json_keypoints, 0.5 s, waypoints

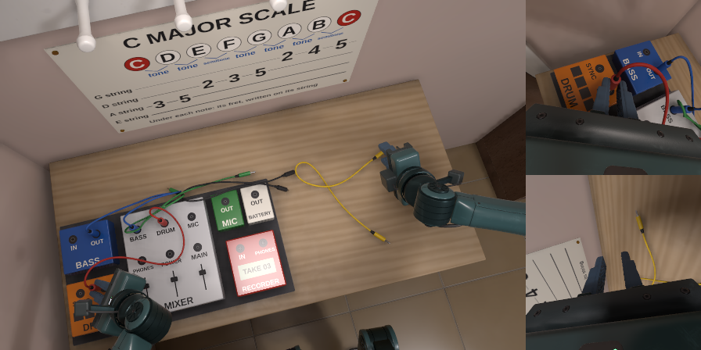R 584 -160 132, 70 1 -71, -71 -13 -70, 26. L 448 487 112, 41 61 -68, 83 -55 1, 12. Base. Camera 347 155 1039, 27 -5 -96, -23 -97 -1
{"right": {"points": [500.1, -160.4, 217.6, 600.4, -156.8, 147.9, 568.2, -162.6, 116.1]}, "left": {"points": [398.3, 414.4, 193.4, 461.0, 478.3, 111.9, 434.0, 496.1, 111.5]}, "base": [0.0, 0.0, 0.000]}

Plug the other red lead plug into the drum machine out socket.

{"right": {"points": [500.2, -160.5, 217.5, 600.5, -156.9, 147.9, 568.2, -162.7, 116.1]}, "left": {"points": [398.6, 414.2, 181.3, 456.4, 481.3, 99.7, 439.4, 492.6, 99.4]}}
